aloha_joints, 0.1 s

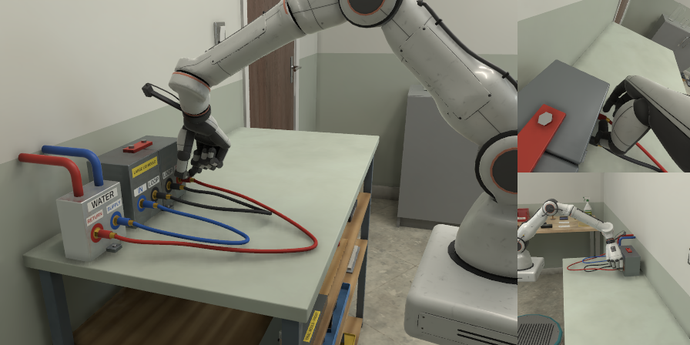R joints 0 37 80 -50 61 91, 782 -74 52, 22 19 -96, 12 -98 -17, 9, tips 22 45 154, 25 88 156, 9 62 95, -14 59 83, -31 58 75. Torso joints 490. Base. Camera 94 817 442, 45 -83 -32, -88 -47 -2
[-0.007, 0.654, 1.400, -0.870, 1.057, 1.596, 0.06, 0.022, 0.045, 0.154, 0.025, 0.088, 0.156, 0.009, 0.062, 0.095, -0.014, 0.059, 0.083, -0.031, 0.058, 0.075, 0.490, 0.000, 0.000, 0.000]

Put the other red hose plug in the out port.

[-0.012, 0.567, 1.470, -0.901, 1.085, 1.590, 0.07, 0.023, 0.045, 0.154, 0.024, 0.088, 0.156, 0.009, 0.062, 0.104, -0.014, 0.057, 0.091, -0.030, 0.057, 0.080, 0.490, 0.000, 0.000, 0.000]
